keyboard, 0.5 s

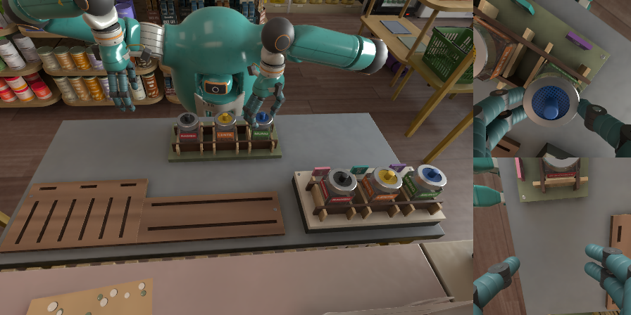R -267 413 547, 1 100 1, 5 1 -100, 74, tips 0 -46 145, 12 45 147, -12 45 147. L 95 480 548, -2 100 -1, 83 2 55, 53, tips 0 35 145, 12 -37 147, -12 -34 146. Base. Camera 595, 3 77 63, 100 -4 0

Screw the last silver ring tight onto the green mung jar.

L> z5 thumb 0 37 12 index 0 -32 7 middle 0 -29 7
